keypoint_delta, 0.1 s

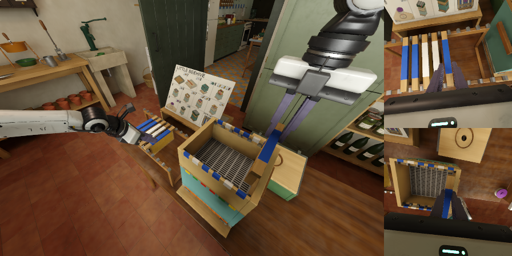R 213 238 223, -6 100 -7, 77 0 -64, 19. L -189 457 400, 37 82 44, 77 0 -64, 25. Base. Camera 648, 0 69 72, 100 0 0

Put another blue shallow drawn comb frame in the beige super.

R498517502516500485486500509 L500510500
